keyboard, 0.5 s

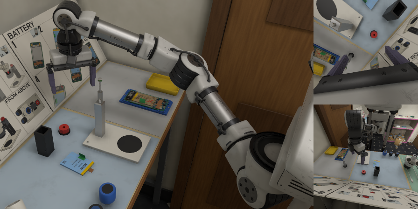R -205 554 788, 0 100 0, -88 0 -47, 110. Base. Camera 1577, 6 61 79, 100 -10 0

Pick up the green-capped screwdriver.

> d62 r2 w95 e6
